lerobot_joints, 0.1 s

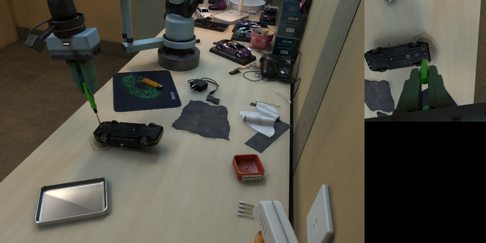R joints 56 39 101 9 92 166, 304 -391 147, 11 11 -99, -66 -74 -15, 14. Camera 901 -485 484, -70 40 -60, 47 88 4
{"j1.pos": 55.9, "j2.pos": 38.6, "j3.pos": 100.7, "j4.pos": 8.6, "j5.pos": 91.9, "j6.pos": 166.1, "grip.pos": 15}

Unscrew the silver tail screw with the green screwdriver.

{"j1.pos": 56.1, "j2.pos": 38.8, "j3.pos": 101.2, "j4.pos": 8.6, "j5.pos": 91.9, "j6.pos": 140.4, "grip.pos": 6}
